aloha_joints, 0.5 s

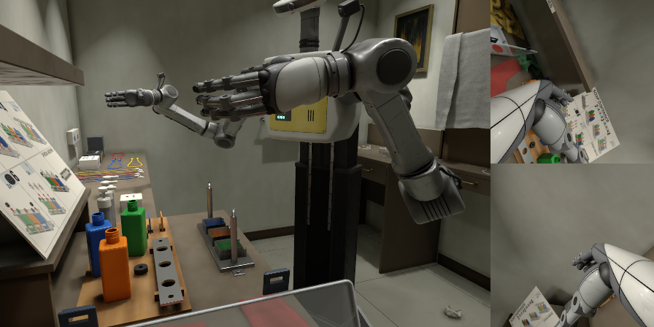R joints -28 45 55 113 -79 43 -123, 410 -560 376, 76 65 -3, 65 -76 -9, 104, tips 9 -10 133, 25 112 135, 7 113 135, -11 113 131. L joints 30 34 7 120 69 -67 97, 662 213 389, 15 -99 1, -93 -14 34, 104, tips 9 10 133, 25 -112 135, 7 -113 135, -11 -113 131. Torso joints 723. Base. Camera 1033 573 361, -74 -65 -20, -66 75 -1
[0.518, 0.597, 0.125, 2.095, 1.211, -1.170, 1.697, 1.00, 0.009, 0.010, 0.133, 0.025, -0.112, 0.135, 0.007, -0.113, 0.135, -0.011, -0.113, 0.131, -0.483, 0.784, 0.959, 1.976, -1.384, 0.758, -2.145, 1.00, 0.009, -0.010, 0.133, 0.025, 0.112, 0.135, 0.007, 0.113, 0.135, -0.011, 0.113, 0.131, 0.723, 0.000, 0.000, 0.000]

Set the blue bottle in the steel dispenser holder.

[0.552, 0.595, 0.078, 2.063, 1.235, -1.163, 1.600, 1.00, 0.009, 0.010, 0.133, 0.025, -0.112, 0.135, 0.007, -0.113, 0.135, -0.011, -0.113, 0.131, -0.482, 0.784, 0.958, 1.975, -1.384, 0.757, -2.145, 1.00, 0.009, -0.010, 0.133, 0.025, 0.112, 0.135, 0.007, 0.113, 0.135, -0.011, 0.113, 0.131, 0.723, 0.000, 0.000, 0.000]
